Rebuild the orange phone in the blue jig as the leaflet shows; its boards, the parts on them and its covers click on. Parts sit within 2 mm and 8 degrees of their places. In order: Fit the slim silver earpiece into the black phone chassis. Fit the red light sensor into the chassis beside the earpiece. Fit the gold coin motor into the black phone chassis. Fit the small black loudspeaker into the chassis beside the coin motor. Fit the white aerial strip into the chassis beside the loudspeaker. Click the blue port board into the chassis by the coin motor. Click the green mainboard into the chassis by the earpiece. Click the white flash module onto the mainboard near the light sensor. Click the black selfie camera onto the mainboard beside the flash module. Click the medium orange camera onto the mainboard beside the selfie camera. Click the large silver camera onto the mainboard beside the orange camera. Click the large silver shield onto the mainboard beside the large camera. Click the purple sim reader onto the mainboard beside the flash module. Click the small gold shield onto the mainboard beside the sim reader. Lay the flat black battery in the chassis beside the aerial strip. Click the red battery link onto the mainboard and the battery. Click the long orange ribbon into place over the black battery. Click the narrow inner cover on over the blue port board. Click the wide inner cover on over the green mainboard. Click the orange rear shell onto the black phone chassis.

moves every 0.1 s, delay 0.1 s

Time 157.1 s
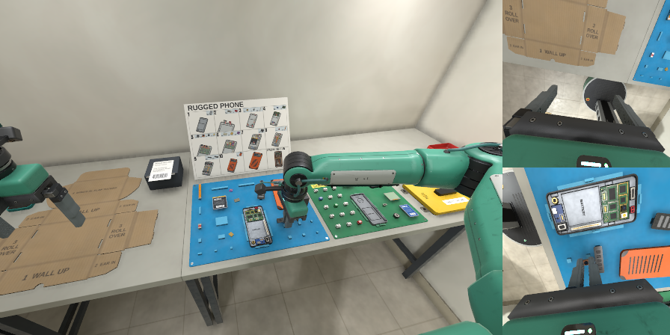C538 R525634347499600499481501598010e615564328 L403582307500600500598500518110e340551242

R457499522e457498524
R460499521
R464500519
R474502514
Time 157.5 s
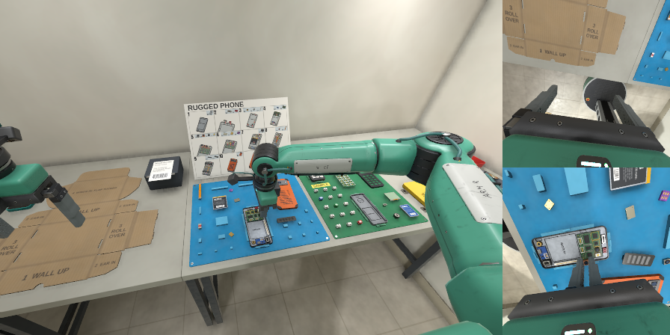C538 R507634357500600499481500598010e597564337 L403582307500600500598500518110e341551242

R484504509
R493504504
R498503500
hold
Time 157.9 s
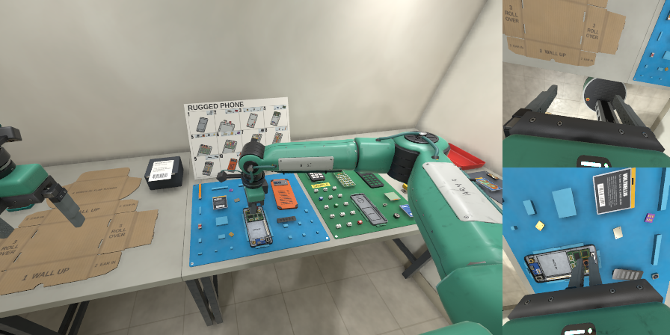C538 R502636359499600500481500598010e592565339 L403582307500600500598500518110e341551242

hold
R502499500
hold
hold
hold
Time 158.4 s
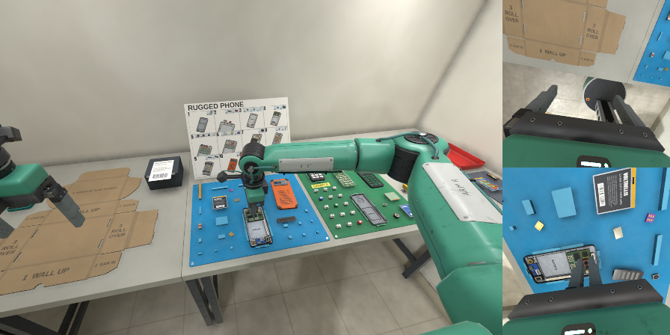C538 R503636359499600500481500598010e592566339 L403582307500600500598500518110e340551242

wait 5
R501500499
R501501499
R501501499
R501501500
hold
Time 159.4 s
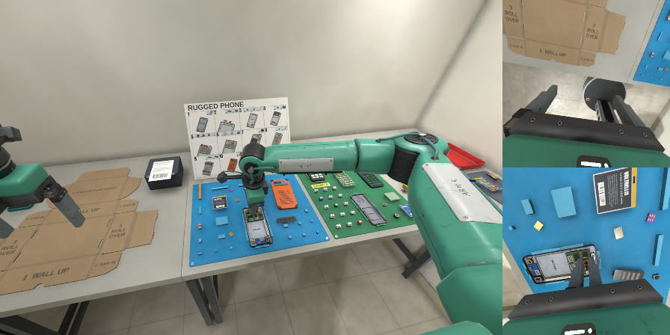C538 R503636359499600500481500598010e592566339 L403582307500600500598500518110e340551242

R501500499500500500505
hold
hold
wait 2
R501497499
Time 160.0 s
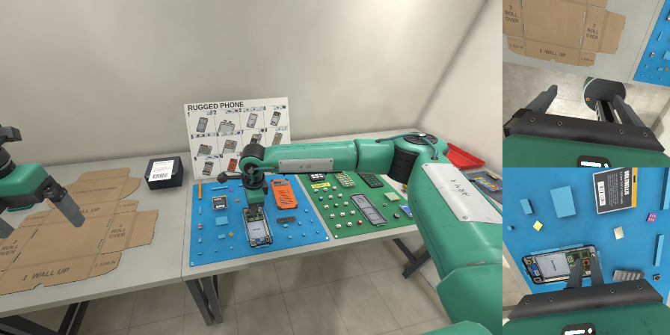C538 R503637359499600500481500598015e592566339 L403582307500600500598500518110e340551242

R501496499
R501496499
R501496499500500500506
hold
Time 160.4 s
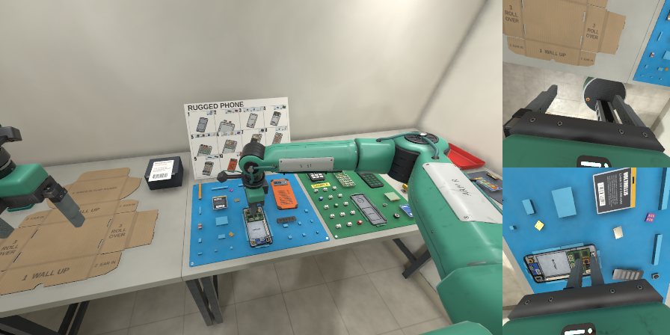C538 R503636359499600500481500598015e593566339 L403582307500600500598500518110e340551242

hold
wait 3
R501499500500500500479
hold
R501499499
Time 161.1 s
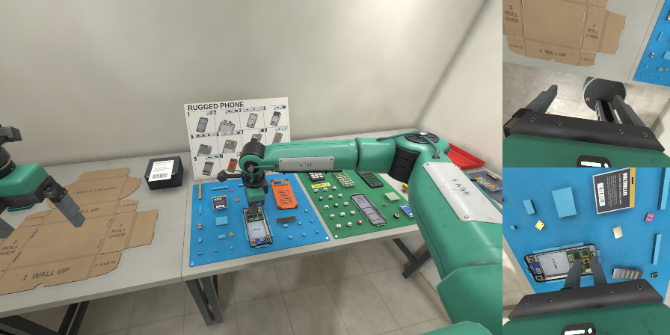C538 R503635359499600500481500598013e593565339 L403582307500600500598500518110e340551242

hold
hold
R500500499
R500502499
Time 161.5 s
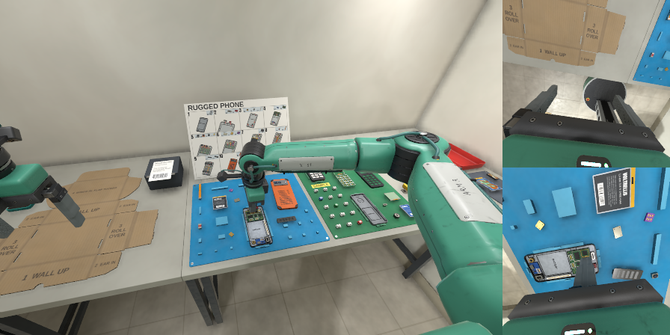C538 R503635359499600500481500598000e592565339 L403582307500600500598500518110e340551242

R500504499
R501505500
R501506500
R501507499
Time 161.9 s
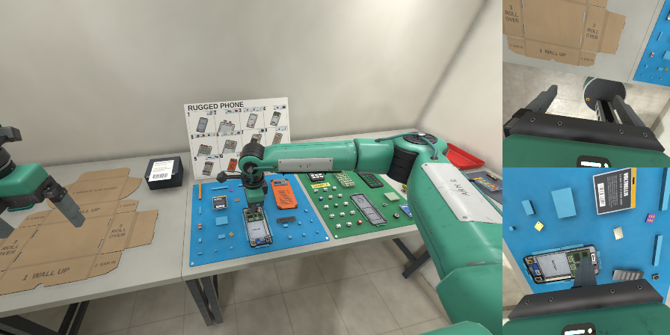C538 R502636359499600500481500598000e592566339 L403582307500600500598500518110e340551243

R501507500
hold
hold
R501504500
R501501500
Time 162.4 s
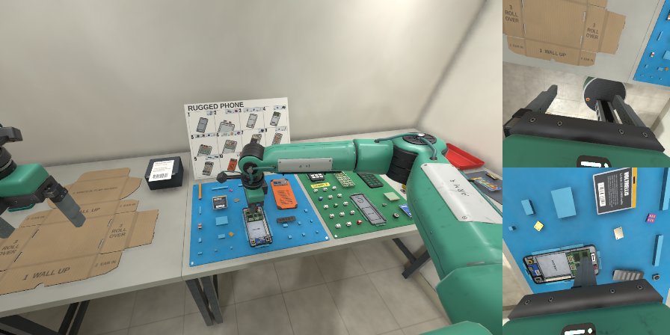C538 R502636360500600500481500598000e592566340 L403582307500600500598500518110e340551243

R501496499
R501491499500500501525
R501489500
R502490501
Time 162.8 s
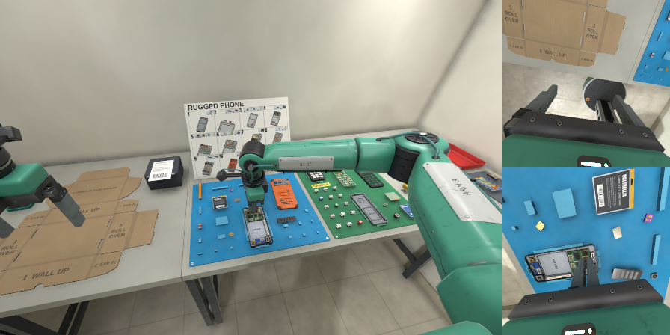C538 R503634359499600499481501598025e593565339 L403582307500600500598500518110e340551242

R503494507501499500500
R505497516501498500500
R508499528500497500500
R511499538500496500500
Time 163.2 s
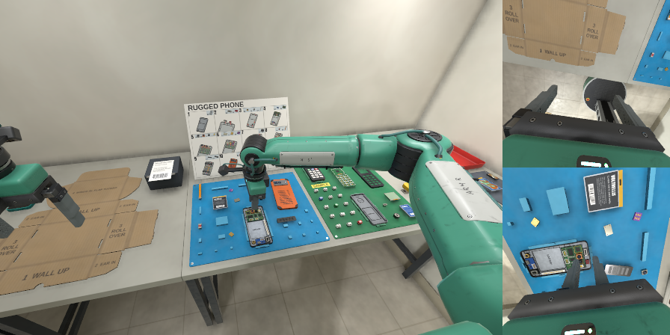C538 R505632367499600500478500598025e593564339 L403582307500600500598500518110e340551242

R512499544500495500500
R513499547500494500500e490498503
R513501546500494500500
R512502542501495500500
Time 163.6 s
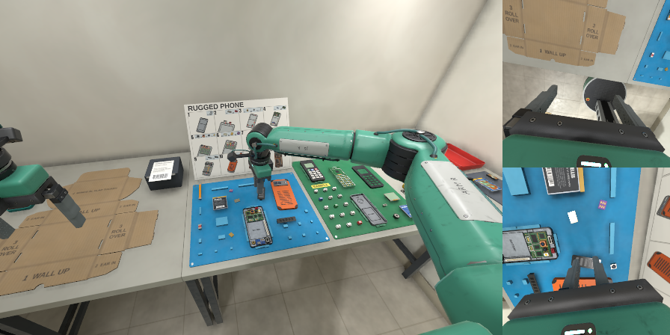C538 R510634387499600499470501595025e590565340 L403583307500600500598500518110e340551242

R509505533501497500500
R507506523501498500500
R504506512
R502504504
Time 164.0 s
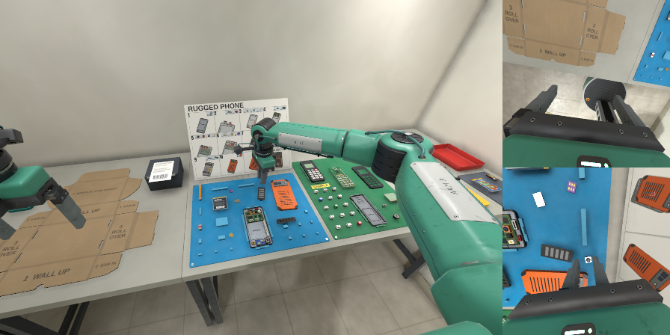C538 R513636398499600499467501594025e586567341 L403583307500600500598500518110e340551242

hold
hold
hold
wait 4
R501501499500499500493
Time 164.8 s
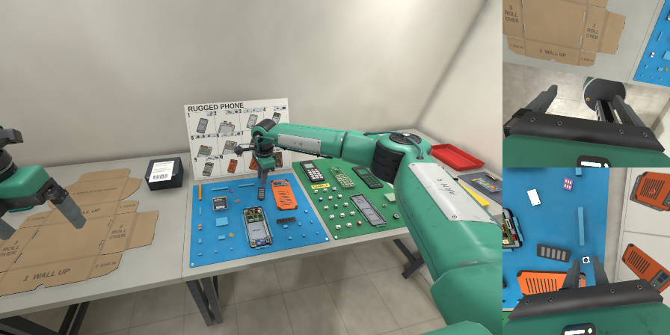C538 R513637398499600500467500594025e586567341 L403583307500600500598500518110e340551242

R501502499
R500504499
R500505499
R501504499
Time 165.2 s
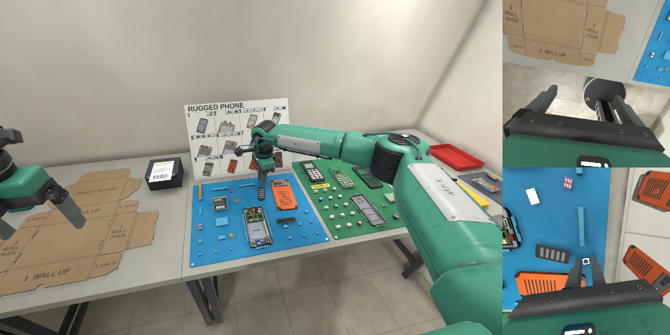C538 R513639398499600500466500594018e585568341 L403583307500600500598500518110e340551242

R501502499
R501501499
hold
R501499499500500500492
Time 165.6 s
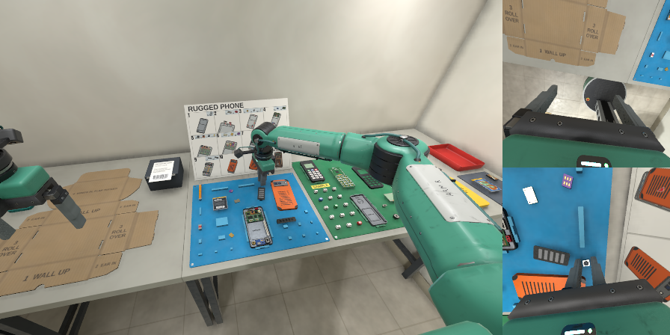C538 R513640398499600500466500594018e585569341 L403583307500600500598500518110e340551242

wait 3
R501499499500500500497
hold
hold
R500497497
R499494493
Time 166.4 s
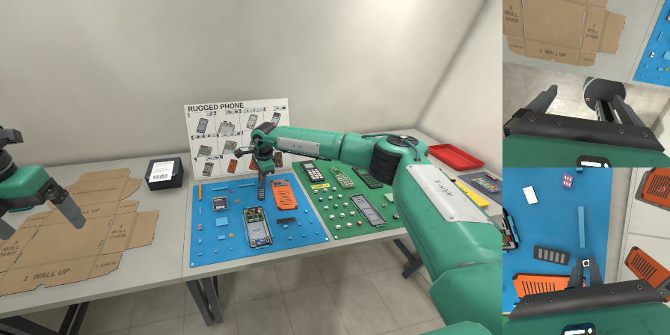C538 R513640398500600499466501594012e585569341 L403583307500600500598500518110e340551242

R496491484500502500500
R493490475500503500500
R489491465500504500500
R486493456500505500500
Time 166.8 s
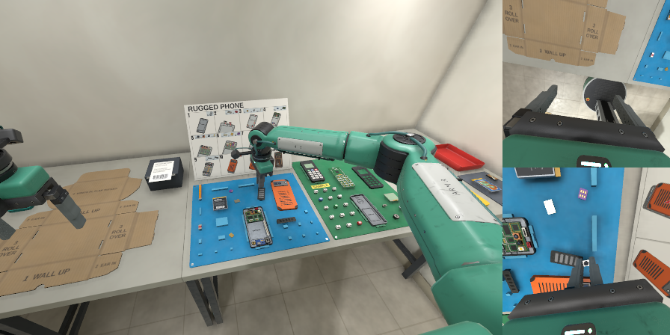C538 R509636387500600500470500595012e588566340 L403583307500600500598500518110e340551242

R485496452500505501500
R486498452500505501500
R487500456500505500500
R487501460499505500500e494498502
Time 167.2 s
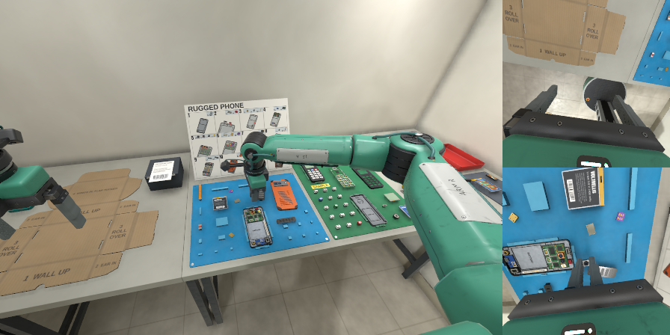C538 R502635368499600501477499597012e590566340 L403583307500600500598500518110e340551242

R490502471499503500500e494498502
R494503481500502500500e496503501
R499504490
R501503496
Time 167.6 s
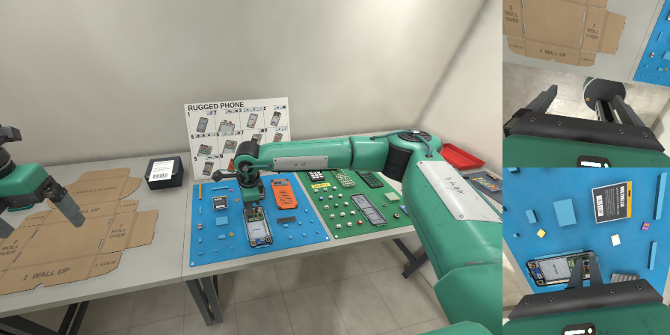C538 R499635359500600500481500598012e589565340 L403582307500600500598500518110e341551242

R501501499
hold
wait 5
R501500500
R501501500
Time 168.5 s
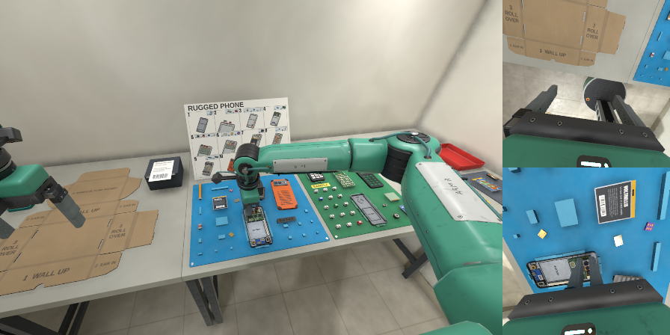C538 R499636359499600500481500598012e589566340 L403582307500600500598500518110e340551242

R501502499
R501502499
R501501499
R501500499500500500504
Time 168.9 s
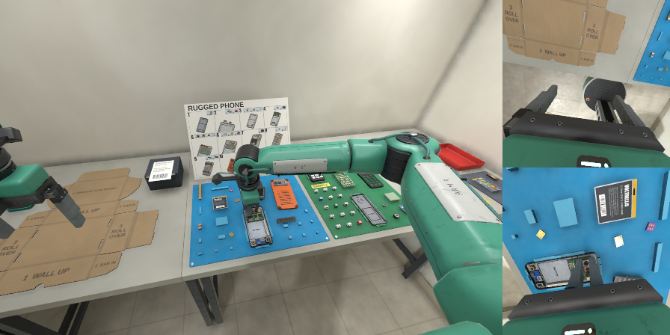C538 R499637359499600500481500598012e589566340 L403582307500600500598500518110e340551242

hold
hold
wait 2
R501497499
R501495499
